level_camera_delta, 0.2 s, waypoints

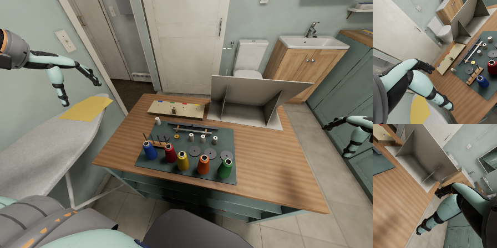R 425 326 209, 0 100 0, 21 0 98, 81, tips 13 -10 103, 18 89 104, 3 90 105. L -291 179 291, 0 100 0, -36 0 -93, 81, tips 13 10 103, 18 -89 104, 3 -88 105. Base. Camera 559, -4 74 67, 100 5 0

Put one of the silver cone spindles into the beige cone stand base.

R500500500t500500500 L500500500500500500485i496500500m501544480 B500500500
